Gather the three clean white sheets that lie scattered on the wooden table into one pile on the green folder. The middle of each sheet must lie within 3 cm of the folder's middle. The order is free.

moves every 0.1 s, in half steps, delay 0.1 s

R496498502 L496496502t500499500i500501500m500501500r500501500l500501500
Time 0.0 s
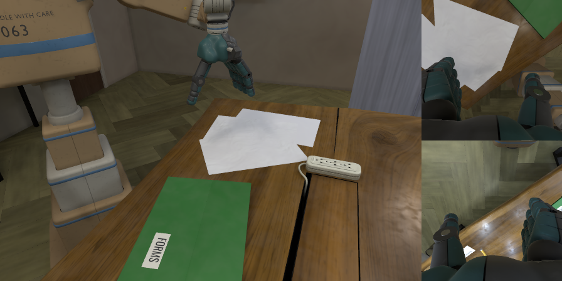C531 R373580325500600499589501546156t500404681i543593684m514593684r486593684l457593684e329543389 L503583463500600499411500454156t500597680i543407683m514407683r486407683l457407683e488536543

L500498500500496500500t500494500i500506500m500506500r500506500l500506500
L504504500500492500500t500488500i500512500m500512500r500512500l500512500
L508514497500484500500t500488500i500512500m500512500r500512500l500512500
L511522493500476498500t500490500i500510500m500510500r500510500l500510500
L517528490500470498500t500498500i500501500m500501500r500501500l500501500
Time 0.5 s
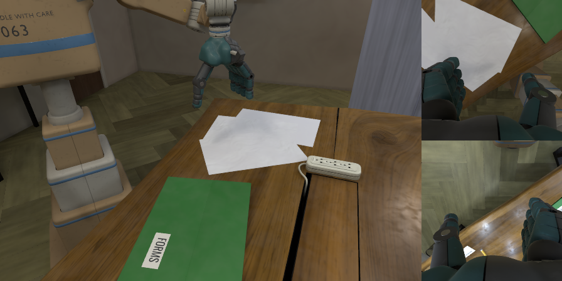C531 R373580325499600499589501546156t500404681i543593684m514593684r486593684l457593684e329543389 L505585462500600500416499446141t500586681i543419684m514419684r486419684l457419684e487539542

L519532490500468500500t500488503i500505501m500505501r500505501l500505501
L519534490500466500500t500497499i500502500m500502500r500502500l500502500
L519534488500464498500t500493501i500503500m500503500r500503500l500503500
R496496502 L521532488500466498500t500483502i500507501m500507501r500507501l500507501
L521532488500466498500t500502499i500499500m500499500r500499500l500499500
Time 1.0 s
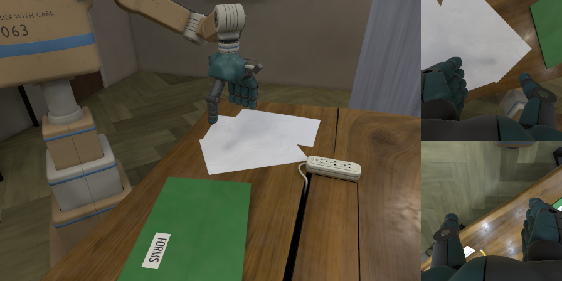C531 R374580325499600499589501546156t500404681i543593684m514593684r486593684l457593684e329543389 L511596458499600500437499422128t500578682i543424684m514424684r486424684l457424684e484548536

L519534488500464498500t500494500i500503500m500503500r500503500l500503500
L519534488500464498500t500509497i500497499m500497499r500497499l500497499
L521532488498466496500t500507498
L521532490500466496500
L519534490500466498500
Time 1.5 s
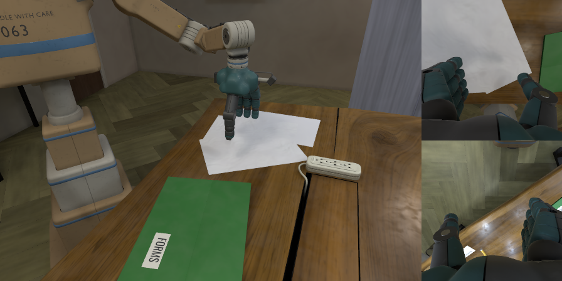C531 R373580325499600499589501546156t500404681i543593684m514593684r486593684l457593684e329543389 L517606455500600500467500406127t500577681i543424684m514424684r486424684l457424684e481554530

L515536488500466498500
L513538493500464498500
L510540495498464498500
L506540497498466498500
L500540500500470498500
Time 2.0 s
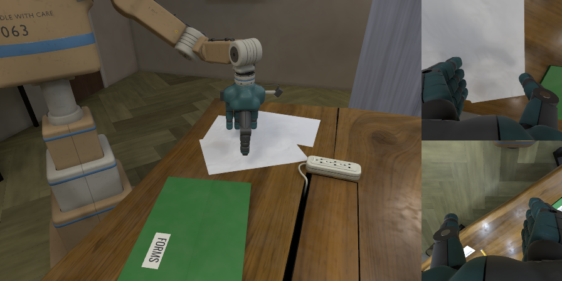C531 R373580325499600499589501546156t500404681i543593684m514593684r486593684l457593684e329543389 L522618452500600499500499400130t500580681i543423684m514423684r486423684l457423684e478559524

L498532500500476498500
L498520500500484498500
L498508502500492500500
hold
hold
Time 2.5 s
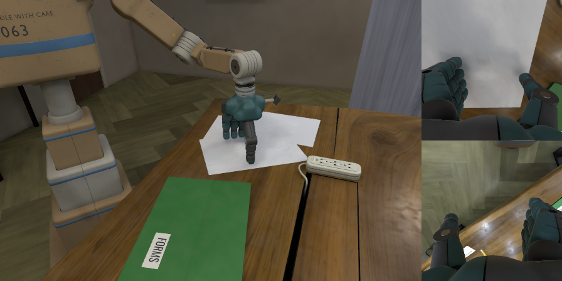C531 R373580325499600499589501546156t500404681i543593684m514593684r486593684l457593684e329543389 L522625452500600500517500401130t500580681i543423684m514423684r486423684l457423684e475562522

L498496500500500498500
hold
L496496502
L495498511
L496500517
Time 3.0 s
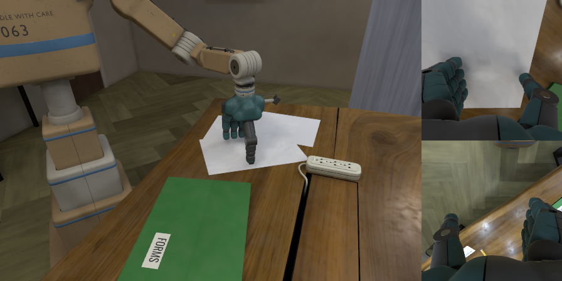C531 R373580325499600499589501546156t500404681i543593684m514593684r486593684l457593684e329543389 L522625452500600500517499401130t500580681i543423684m514423684r486423684l457423684e475562522

L495502513
L496502504
L498502500
L498502500
L498500500
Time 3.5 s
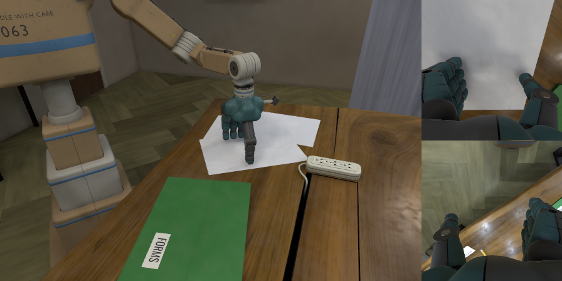C531 R373580325499600499589501546156t500404681i543593684m514593684r486593684l457593684e329543389 L522627454500600500517500401130t500580681i543423684m514423684r486423684l457423684e474563524

L496502502
L496502502
L498502502
Li500499500m500499500r500499500l500499500
hold
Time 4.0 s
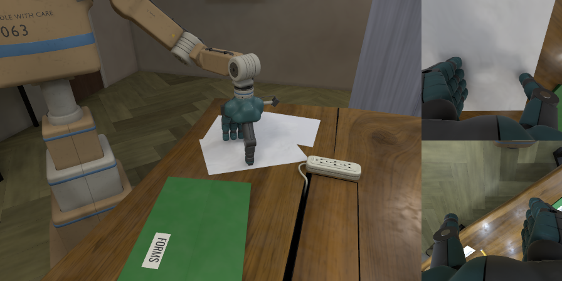C531 R373580325499600499589501546156t500404681i543593684m514593684r486593684l457593684e329543389 L522628454500600500517500401131t500580681i543423684m514423684r486423684l457423684e474563524

hold
Lt500498500i500503500m500503500r500503500l500503500
Lt500492500i500508500m500508500r500508500l500508500
Lt500489500i500511500m500511500r500511500l500511500
Lt500488500i500512500m500512500r500512500l500512500
Lt500488500i500512500m500512500r500512500l500512500
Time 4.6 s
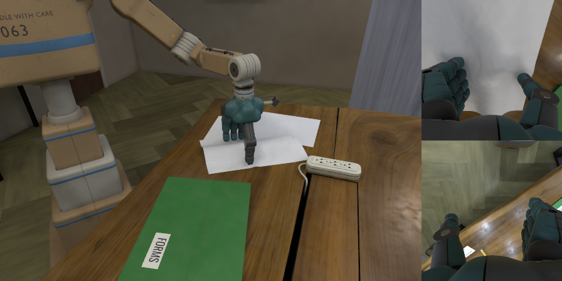C531 R373580325499600499589501546156t500404681i543593684m514593684r486593684l457593684e329542389 L522628454500600500517500401118t500574680i543430684m514430684r486430684l457430684e474563524

Lt500488500i500512500m500512500r500512500l500512500
Lt500488500i500512500m500512500r500512500l500512500
Lt500487500i500512500m500512500r500512500l500512500
Lt500487500i500512500m500512500r500512500l500512500
Lt500487500i500505500m500505500r500505500l500505500
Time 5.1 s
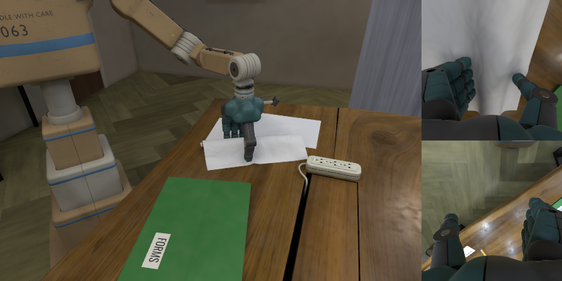C531 R373580325499600499589501546156t500404681i543593684m514593684r486593684l457593684e329542389 L522628454500600500517500401089t500562680i543446683m514446683r486446683l457446683e474563524

Lt500488500i500505500m500505500r500505500l500505500
Lt500494500i500505500m500505500r500505500l500505500
L496504502t500495500
Lt500494500i500502500m500502500r500502500l500502500
Lt500483498i500506499m500506499r500506499l500506499
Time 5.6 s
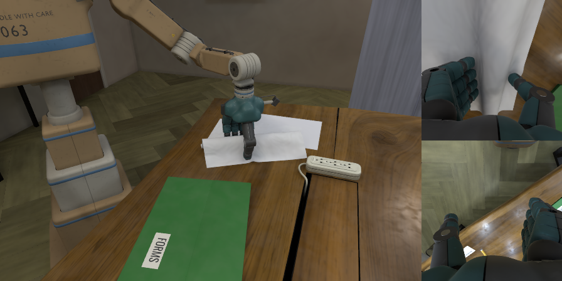C531 R373580325499600499589501546156t500404681i543593684m514593684r486593684l457593684e329542389 L522628454500600500517500401074t500553680i543453683m514453683r486453683l457453683e474563524

Lt500473496i500510499m500510499r500510499l500510499
Lt500477496i500510499m500510499r500510499l500510499
Lt500486498i500509500m500509500r500509500l500509500
Lt500495500i500507500m500507500r500507500l500507500
Lt500500501i500506500m500506500
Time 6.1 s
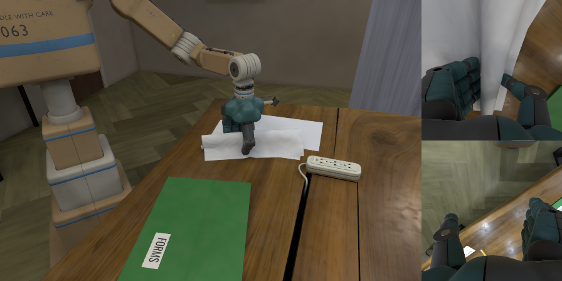C531 R373580325499600499589501546156t500404681i543593684m514593684r486593684l457593684e329542389 L522628454500600500517500401041t500530677i543463683m514463683r486463683l457463683e474563524

Lt500502502r500504500l500504500
L498494500500500500500t500504503i500502501m500502501r500502501l500502501
L496484500498502498500t500504502
L496468500497504494500
L494440499499510490500i500501500m500501500r500501500l500501500
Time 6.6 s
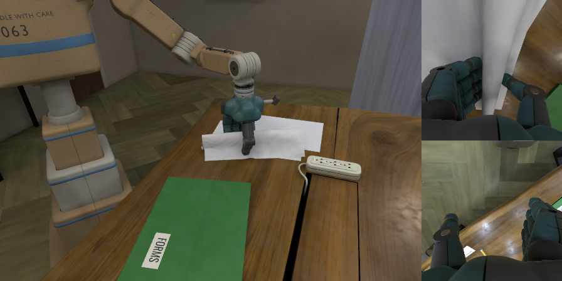C531 R374580325499600499589501546156t500404681i543593684m514593684r486593684l457593684e329542389 L522626454501600500516500401040t500533679i543467683m514467683r486467683l457467683e474563524

L491414495499518488500
L486410483499526488500
L483422468501532490500
L477448454499536494500
L474474446498536498500
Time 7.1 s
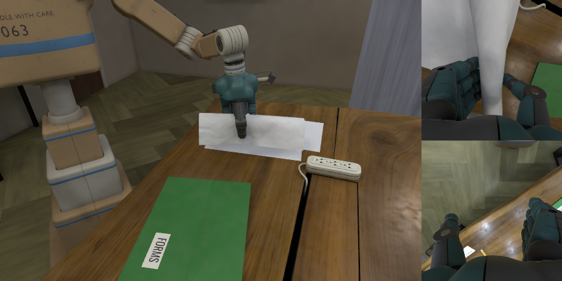C531 R373580325499600499589501546156t500404681i543593684m514593684r486593684l457593684e329543389 L519606449512599498493498400040t500534680i543468683m514468683r486468683l457468683e478559526

L472490445498536498500
L472494443498536498500t500501501
L472496445498538498500
L472494445498538498500
L472494445496536498500
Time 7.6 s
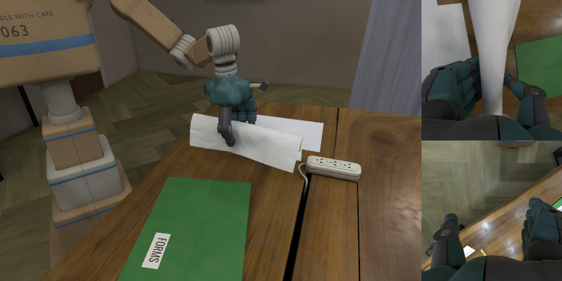C531 R373580325499600499589501546156t500404681i543593684m514593684r486593684l457593684e329543389 L512605433511599492459498409041t500535680i543468683m514468683r486468683l457468683e474563513

L472494445496536496500
L472496445498536496500
L472496443498536498500
L472494443500536498500
L472494443500536498500
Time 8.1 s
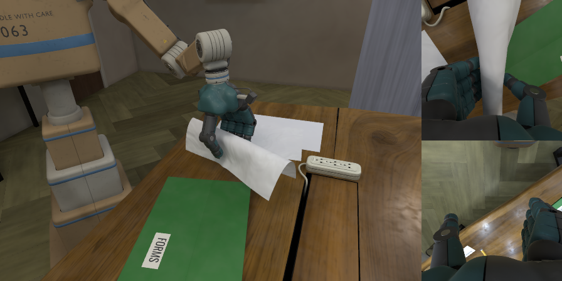C531 R373580325499600499589501546156t500404681i543593684m514593684r486593684l457593684e329543389 L505604417509599487429497429041t500535680i543468683m514468683r486468683l457468683e468566500

L472494443502536498500
L472494445502536500500
L472494443502536500500
L472496445502536500500
L472494443500536500500
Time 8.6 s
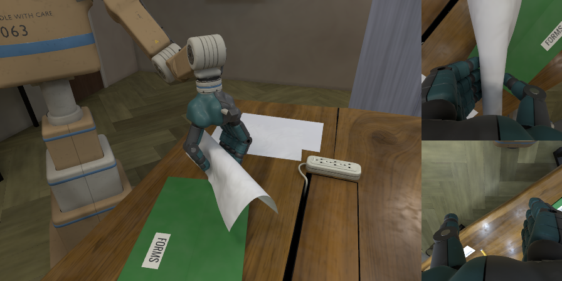C531 R373580325499600499589501546156t500404681i543593684m514593684r486593684l457593684e329543389 L498604400505599487409499458041t500535680i543468683m514468683r486468683l457468683e463564484

L472494445500536500500
L472494445500536498500
L472498445500536500500
L477510448502536500500
L479524456502536498500
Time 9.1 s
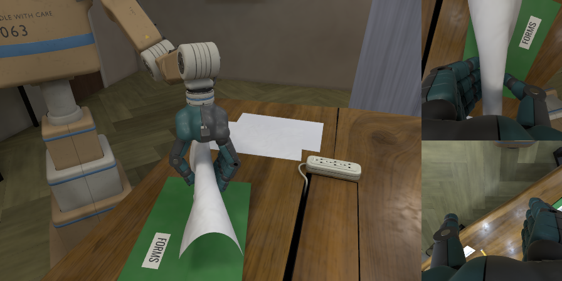C531 R373580325499600499589501546156t500404681i543593684m514593684r486593684l457593684e329543390 L491605384500599488400499493041t500535680i543468683m514468683r486468683l457468683e458557469

L483546468504534498500
L488564481504530498500
L493560493504522498500
L498544502502512498500
L498520504500504498500
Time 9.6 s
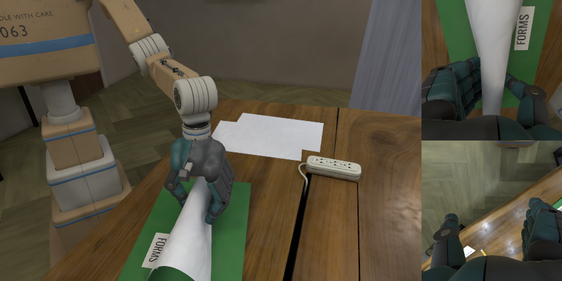C531 R373580325499600499589501546156t500404681i543593684m514593684r486593684l457593684e329543390 L488619377498600493402499520041t500535681i543468683m514468683r486468683l457468683e453550458

L497504506
hold
hold
hold
Lt500503501i500497501m500497501r500497501l500497501
Lt500518502i500482502m500482502r500482502l500482502
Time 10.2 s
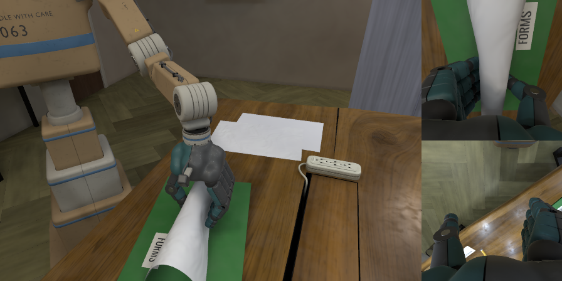C531 R373580325499600499589501546156t500404681i543593684m514593684r486593684l457593684e329543390 L488621377499600493402500521041t500535681i543468683m514468683r486468683l457468683e452549458

Lt500537501i500469502m500469502r500469502l500469502
Lt500540499i500468500m500468500r500468500l500468500
Lt500533498i500470498m500470498r500470498l500470498
hold
hold
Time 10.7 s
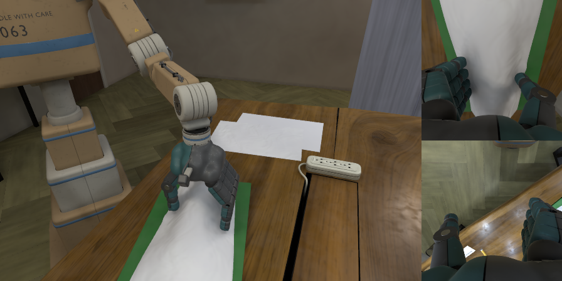C531 R373580325499600499589501546156t500404681i543593684m514593684r486593684l457593684e329543390 L488621377499600493402500521118t500573682i543429685m514429685r486429685l457429685e452550458

Lt500505499
hold
hold
L499480506500496500500
L499466510500488500500
L507462529500478502500
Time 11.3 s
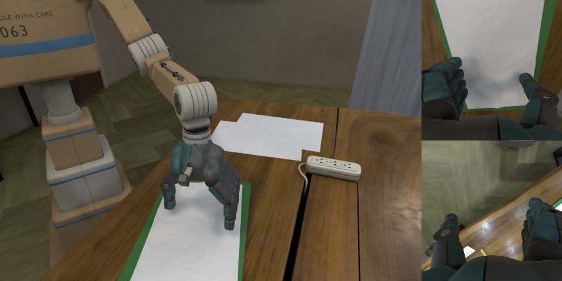C531 R373580325499600499589501546156t500404681i543593684m514593684r486593684l457593684e329543390 L488620377499600493402500520131t500580681i543423684m514423684r486423684l457423684e452550458

L515466553502472502500
L528476576502466502500
L535488591504464504500
L540498600504464504500
L540500600504464502500
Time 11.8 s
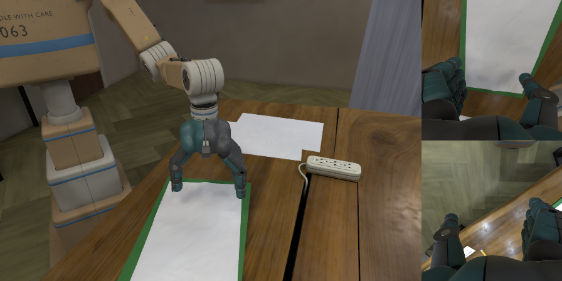C531 R373580325499600499589501546156t500404681i543593684m514593684r486593684l457593684e329543389 L494613392500600494400499492131t500580681i543423684m514423684r486423684l457423684e458559471

L539500603504462502500
L539498603504462502500
L541500602504464502500
L541500602506464501500
L538500601506462501500
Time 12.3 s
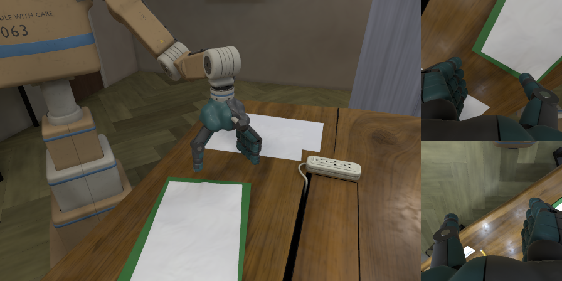C531 R373580325499600499589501546156t500404681i543593684m514593684r486593684l457593684e329543389 L505614419500600496409499458131t500580681i543423684m514423684r486423684l457423684e467565495

L538500599504464502500
L538500601504464500500
L538498601504464500500
L538498599504464500500
L538498599504464500500
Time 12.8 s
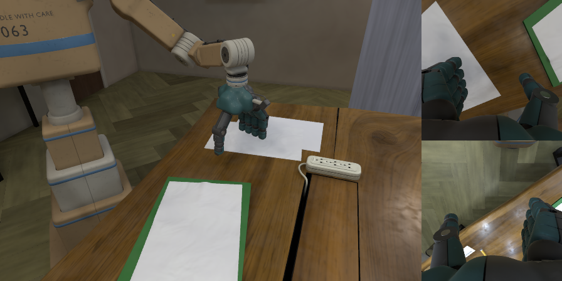C531 R373580325499600499589501546156t500404681i543593684m514593684r486593684l457593684e329543389 L517615447500600500430500429131t500580681i543423684m514423684r486423684l457423684e476561519

L536502597502464498500
L536510595504464498500
L530528579504466498500
L522542560502470498500
L509544533500480498500
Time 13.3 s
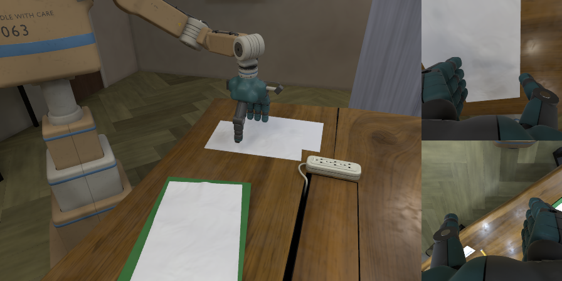C531 R373580325499600499589501546156t500404681i543593684m514593684r486593684l457593684e329543389 L527618472501600503458503409131t500580681i543423684m514423684r486423684l457423684e480552540

L501532510500490498500
L498516502
L496502500
hold
hold
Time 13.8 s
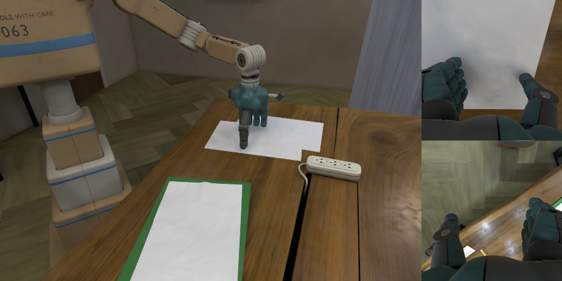C531 R373580325499600499589501546156t500404681i543593684m514593684r486593684l457593684e329542389 L529627476501600503468503405131t500580681i543423684m514423684r486423684l457423684e478555542

hold
hold
L498494502
L496490502
hold
hold
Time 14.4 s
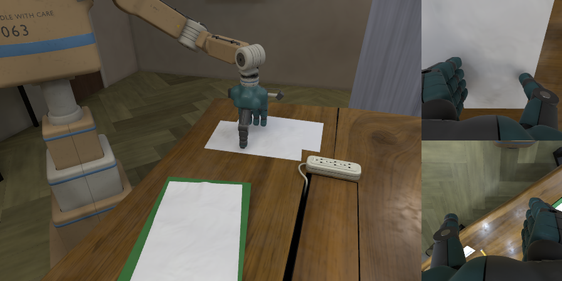C531 R373580325499600499589501546156t500404681i543593684m514593684r486593684l457593684e329543389 L529626476501600503468503405131t500580681i543423684m514423684r486423684l457423684e478555542

hold
hold
L498500500502500500500
L496502500
L496502500
L498500500
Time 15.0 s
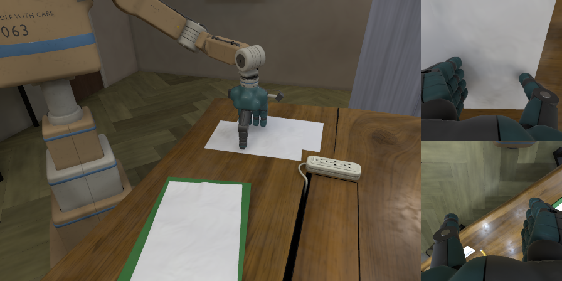C531 R373580325499600499589501546156t500404681i543593684m514593684r486593684l457593684e329543389 L529627476501600504468504405131t500580681i543423684m514423684r486423684l457423684e478555541

L498500502
L498502502
hold
hold
L498500502502498500500
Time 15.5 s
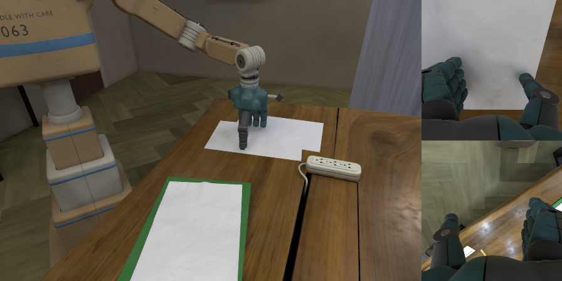C531 R373580325499600499589501546156t500404681i543593684m514593684r486593684l457593684e329542389 L529627476501600503467503405131t500580681i543423684m514423684r486423684l457423684e477555541

L489500495
L480500484t500501499
L467502469
L457502456
L458502458502500500500t500501500
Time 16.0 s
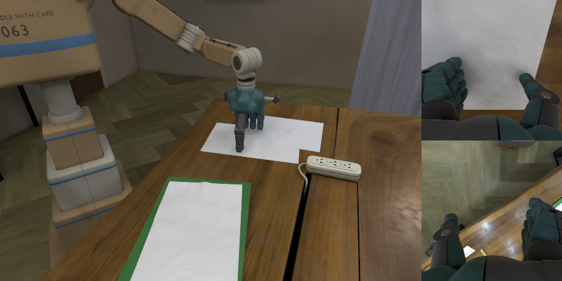C531 R373580325499600499589501546156t500404681i543593684m514593684r486593684l457593684e329542389 L524628471501600502468503405131t500580680i543423684m514423684r486423684l457423684e476558539

L467504467500500500500
L478504484498500502500
L490504497498502502500
hold
L496502502500500500500
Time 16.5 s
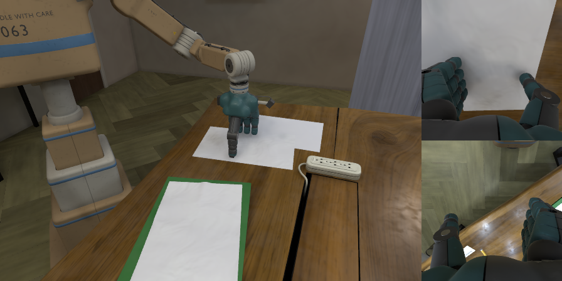C531 R373580325499600499589501546156t500404681i543593684m514593684r486593684l457593684e329542389 L519628465500600500468500405132t500581680i543423683m514423683r486423683l457423683e474561536

hold
Lt500500501
Lt500498501i500501500m500501500r500501500l500501500
Lt500492500i500507500m500507500r500507500l500507500
Lt500488500i500512500m500512500r500512500l500512500
Lt500488500i500512500m500512500r500512500l500512500
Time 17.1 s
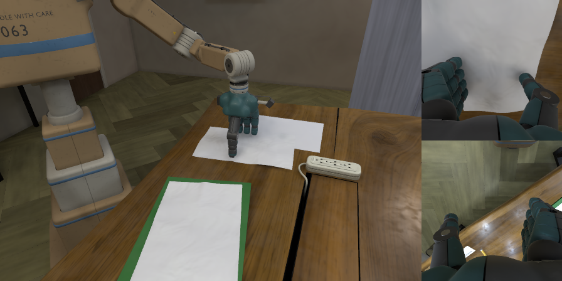C531 R373580325499600499589501546156t500404681i543593684m514593684r486593684l457593684e329542389 L519628465500600500468500405127t500578680i543426683m514426683r486426683l457426683e474561536

Lt500488500i500513500m500513500r500513500l500513500
Lt500487500i500513500m500513500r500513500l500513500
Lt500487500i500513500m500513500r500513500l500513500
Lt500487500i500513500m500513500r500513500l500513500
Lt500486500i500513500m500513500r500513500l500513500
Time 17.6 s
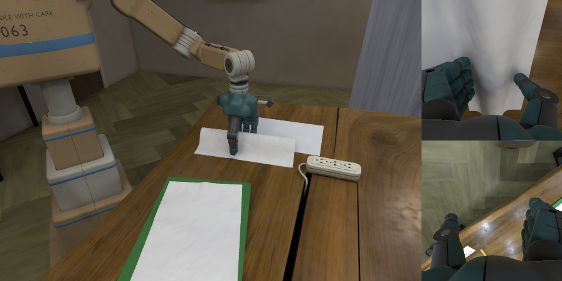C531 R373580325499600499589501546156t500404681i543593684m514593684r486593684l457593684e329542389 L519628465500600500468500405096t500565680i543444683m514444683r486444683l457444683e474561536

Lt500487500i500510500m500510500r500510500l500510500
Lt500487500i500505500m500505500r500505500l500505500
Lt500497500i500501500m500501500r500501500l500501500
Lt500487500i500506500m500506500r500506500l500506500
L496506504t500477497i500511499m500511499r500511499l500511499
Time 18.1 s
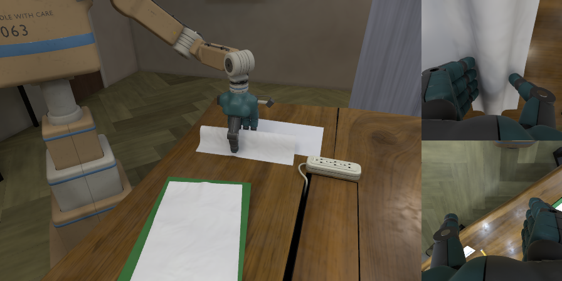C531 R373580325499600499589501546156t500404681i543593684m514593684r486593684l457593684e329542389 L519628465500600500468500405075t500554680i543453683m514453683r486453683l457453683e474561536

Lt500470495i500514498m500514498r500514498l500514498
Lt500475495i500513498m500513498r500513498l500513498
Lt500485497i500510499m500510499r500510499l500510499
Lt500496500i500507500m500507500r500507500l500507500
Lt500503503i500504501m500504501r500504501l500504501
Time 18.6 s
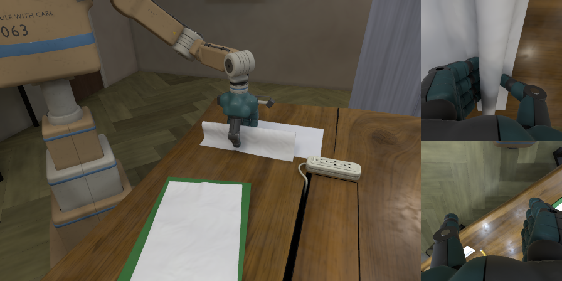C531 R374580325499600499589501546156t500404681i543593684m514593684r486593684l457593684e329542389 L519628465501600501468501405032t500527676i543469681m514469681r486469681l457469681e474562536

Lt500506503
L496490500498500500500t500506503i500501501m500501501r500501501l500501501
L496478500496502498500i500501501m500501501r500501501l500501501
L494456501496506496500t500504502
L492426497495512492500
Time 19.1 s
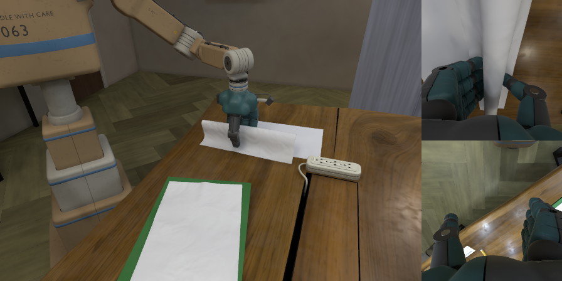C531 R374580325499600499589501546156t500404681i543593684m514593684r486593684l457593684e329542389 L519625465502600499467500406035t500533679i543472683m514472683r486472683l457472683e474561537

L488410483495518488500
L482414462495526488500
L476434438493532493500t500501500
L474460422494536497500
L471482416496538498500t500501500
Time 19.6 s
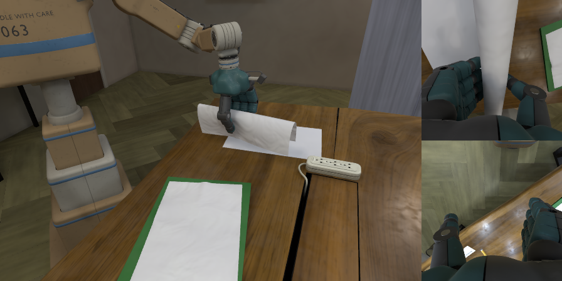C531 R373580325499600499589501546156t500404681i543593684m514593684r486593684l457593684e329542389 L515606454510599492446499416036t500535680i543472683m514472683r486472683l457472683e479555538

L469492417496538500500
L467494417496538498500
L467496417496536498500t500501500
L467494415496536498500
L467494415498536496500
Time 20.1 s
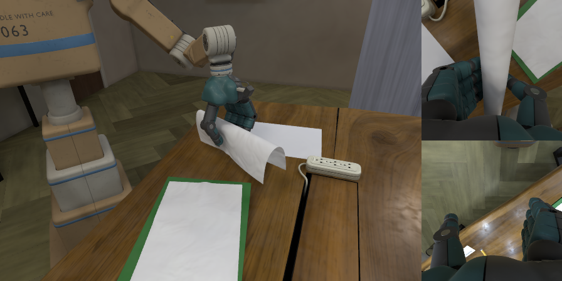C531 R373580325499600499589501546156t500404681i543593684m514593684r486593684l457593684e329543389 L507605431506599486420497441037t500535680i543472683m514472683r486472683l457472683e473564516

L467494415500536496500
L467494413500536498500
L467494413500538500500
L467494415502538500500
L467494415502536498500
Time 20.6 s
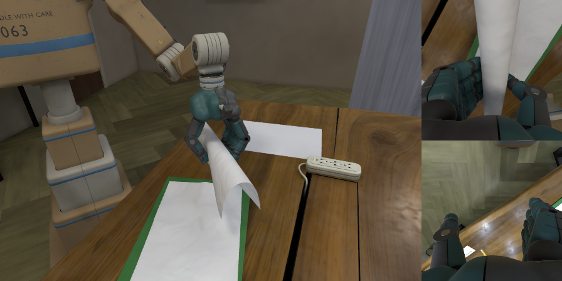C531 R373580325499600499589501546156t500404681i543593684m514593684r486593684l457593684e329543389 L498604406502599486404498473037t500536680i543472683m514472683r486472683l457472683e465565492

L467494415500536498500
L469500417500536498500
L472512422502536498500
L475534434504534498500
L481560454504530498500
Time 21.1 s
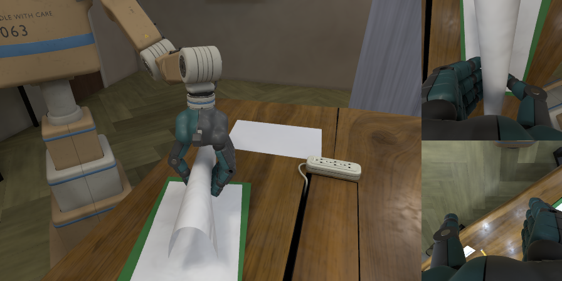C531 R373580325499600499589501546156t500404681i543593684m514593684r486593684l457593684e329543390 L490607383498599489400499509038t500536680i543472683m514472683r486472683l457472683e458556468

L490568477504524498500
L496554496502514498500
L498532504500506498500
hold
hold
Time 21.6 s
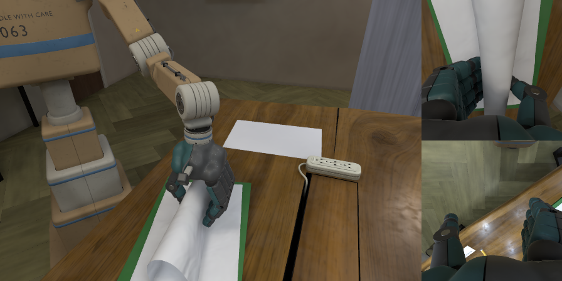C531 R373580325499600499589501546156t500404681i543593684m514593684r486593684l457593684e329543390 L488621378497600494403499525038t500536680i543472683m514472683r486472683l457472683e453549458

L499496506
hold
hold
Lt500511502i500488502m500488502r500488502l500488502
Lt500530502i500469503m500469503r500469503l500469503
Lt500541500i500464502m500464502r500464502l500464502
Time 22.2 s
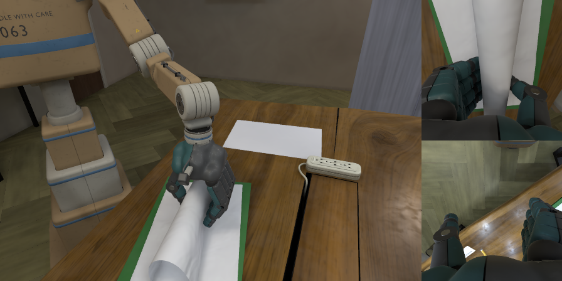C531 R373580325499600499589501546156t500404681i543593684m514593684r486593684l457593684e329543390 L488621378498600493403499524041t500537680i543470684m514470684r486470684l457470684e453550459

Lt500536499i500468500m500468500r500468500l500468500
Li500475497m500475497r500475497l500475497
hold
hold
hold
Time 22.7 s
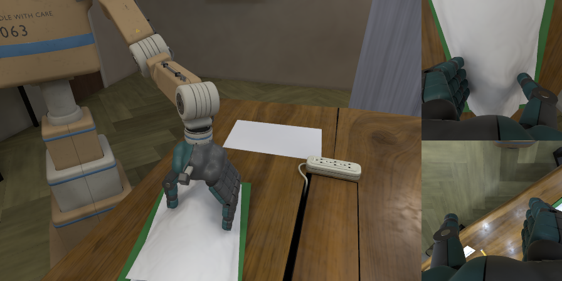C531 R373580325499600499589501546156t500404681i543593684m514593684r486593684l457593684e329543390 L488621378498600493403499524125t500577681i543426684m514426684r486426684l457426684e453550459

Li500499500m500499500r500499500l500499500
hold
hold
L498482504500494500500
L501468508500488500500
L509462525500482500500
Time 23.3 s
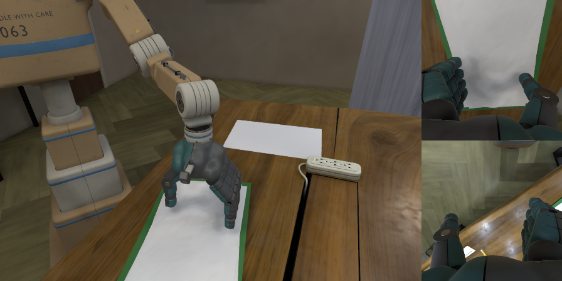C531 R373580325499600499589501546156t500404681i543593684m514593684r486593684l457593684e329543390 L488619378498600493402499521131t500579681i543423683m514423683r486423683l457423683e453550459

L521466548502474502500
L535476569502468502500
L545486582502466504500
L549496589502466504500
L551498591504466502500
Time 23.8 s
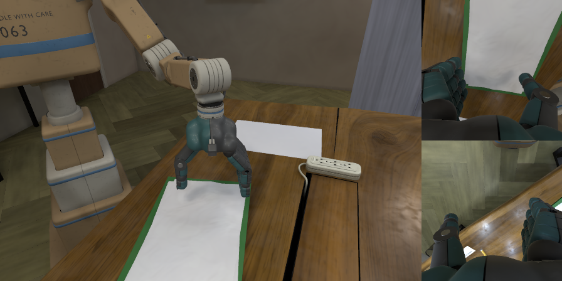C531 R373580325499600499589501546156t500404681i543593684m514593684r486593684l457593684e329543389 L497613393498600493400498494131t500579681i543423683m514423683r486423683l457423683e459557471

L552502593504466502500
L549500589502466502500
L549500591502466502500
L549498591504466502500
L549498589504466502500
